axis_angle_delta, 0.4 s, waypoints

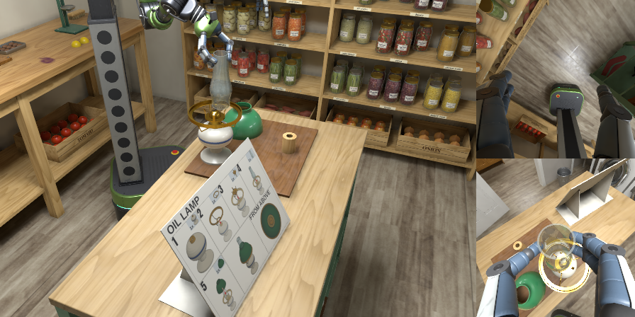R 282 -768 395, 23 -67 -71, -94 -34 1, 40, tips 0 -28 144, 12 29 146, -12 30 146. L 718 220 256, 4 0 -100, 0 -100 0, 126, tips 0 75 145, 12 -74 147, -12 -74 147. Base. Camera 43 -2011 886, 19 80 -57, 97 -23 0

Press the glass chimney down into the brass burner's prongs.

right position: -1.8 -0.1 -0.5; rotation: 0.58 0.57 -0.59 2.5; gripper: 2.5; thumb: 0.0 3.1 -1.3; index: 0.0 -2.7 -0.9; middle: 0.0 -2.9 -1.0
left position: 0.0 0.0 0.0
base: 0.0 0.0 0.0
